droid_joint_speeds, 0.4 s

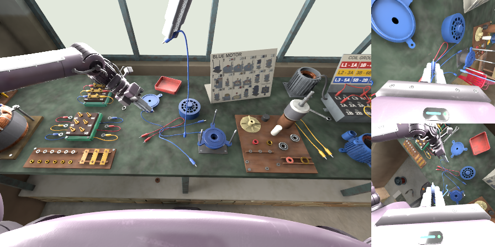R joints 147 13 -116 80 -54 68 -56, 466 45 441, -9 39 -92, 80 -52 -30, 9. L joints 101 46 -120 82 -48 41 -62, 549 181 90, -7 -59 -81, -28 -76 58, 9. Torso joints 637. Base. Head 2 55. Camera 128 4 589, 57 2 -82, 4 -100 0

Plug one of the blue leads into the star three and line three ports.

[0.00, 0.00, 0.00, 0.00, 0.00, 0.00, 0.00, 1.00, 0.00, 0.00, 0.00, 0.00, 0.00, 0.00, 0.00, 1.00, 0.000, 0.000, 0.000, 0.000, 0.00, 0.00]
